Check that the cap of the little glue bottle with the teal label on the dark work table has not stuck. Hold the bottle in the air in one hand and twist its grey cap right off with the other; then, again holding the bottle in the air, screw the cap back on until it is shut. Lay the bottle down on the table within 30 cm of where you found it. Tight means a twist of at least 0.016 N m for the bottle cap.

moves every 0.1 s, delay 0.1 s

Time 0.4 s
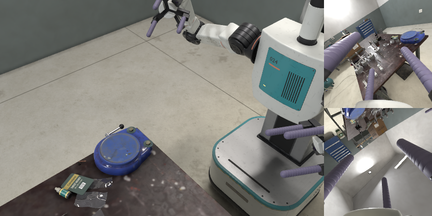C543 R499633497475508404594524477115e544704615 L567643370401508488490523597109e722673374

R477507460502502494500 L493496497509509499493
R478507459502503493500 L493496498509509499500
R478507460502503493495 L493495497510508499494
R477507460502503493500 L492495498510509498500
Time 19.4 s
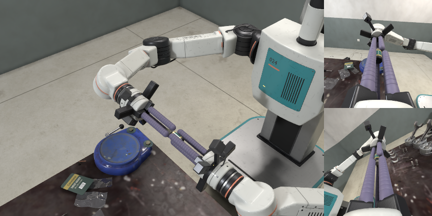C543 R507649387569509428435465433012e496671520 L508649386432491572570465562018e647674356

R502499501471496530500 L501499501529504470500
R501499501471496530500 L500499501528504470500
R501499501472496529500 L500499501528503471500
R501499501472496529500 L500499501528503471500
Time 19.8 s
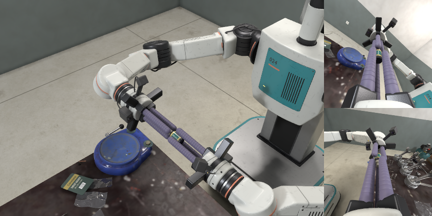C543 R507649387569509428462420453012e497675519 L508649386432490572549421536018e648669356

R501499501472496529500 L500499501528504471500
R501499501472496529500 L500499501527504471500
R501499501472496528500 L500499501527504471500
R502499502472495528500 L501499501528504471500
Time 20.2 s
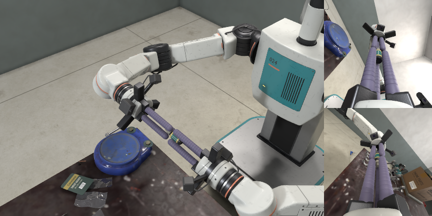C543 R507649387569510428511401497012e497677518 L508649386432491572503401490018e648667356

R501499502472496529500 L500499501528503471500
R501499501472496529500 L500499501528503471500
R501499501472496529500 L500498501528504471500
R501499501472496529500 L500499501527504472500
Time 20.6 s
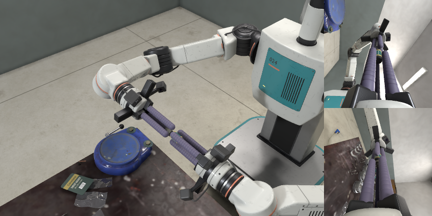C543 R507649387569510428546418533012e498680517 L508649386431491572465418456018e648667356

R501499501471496529500 L500499501527504472500
R501499501472496528500 L501499501528503471500
R501499501472496528500 L501499501528503471500
R501499501472496529500 L500498501528504471500
